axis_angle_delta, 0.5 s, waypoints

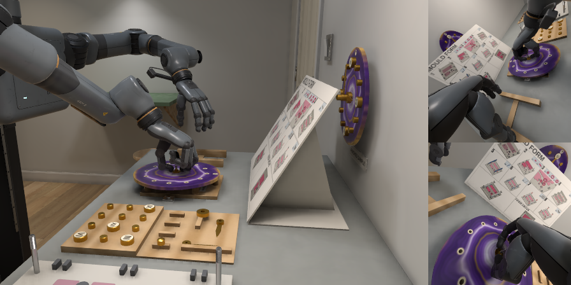R 533 -77 26, 1 -1 -100, 100 6 0, 7, tips 17 27 108, 25 56 109, 6 44 68, -13 41 61. L 507 156 101, 0 0 -100, -80 60 0, 82, tips 17 3 124, 28 -96 124, 6 -96 125, -17 -96 121. Base. Camera 765 -876 313, -17 95 -25, 98 18 0

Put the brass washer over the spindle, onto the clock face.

right position: 0.0 0.0 0.1; gripper: 1.0; thumb: 0.0 -0.3 0.0; index: 0.1 0.3 0.0; middle: 0.0 0.0 -0.1; ring: 0.0 0.0 -0.1
left position: 0.0 -0.1 0.0; thumb: 0.0 -0.1 0.0; index: 0.0 0.0 0.0; middle: 0.0 0.0 0.0; ring: 0.0 0.0 0.0
